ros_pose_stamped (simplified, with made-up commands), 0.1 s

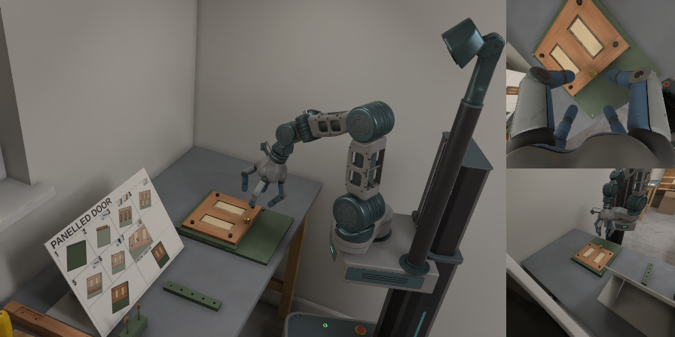R 432 -45 962, 29 -4 -96, -91 29 -29, 80, tips 0 -49 157, 49 0 157, 0 50 157, -49 0 158. Base. Camera 418 1279 1850, 3 -86 -51, -99 -9 10
pose: {position: {x: 0.4320, y: -0.0453, z: 0.9622}, orientation: {x: -0.585, y: 0.798, z: -0.104, w: 0.105}}
gripper: {position: 0.0796}
thumb: {thumb_x: 0.0000, thumb_y: -0.0491, thumb_z: 0.1575}
index: {index_x: 0.0492, index_y: 0.0000, index_z: 0.1573}
middle: {middle_x: 0.0000, middle_y: 0.0495, middle_z: 0.1570}
ring: {ring_x: -0.0492, ring_y: 0.0000, ring_z: 0.1577}
base: {forward: 0.0000, left: 0.0000, turn_left: 0.000}

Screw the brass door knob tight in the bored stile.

finished: true
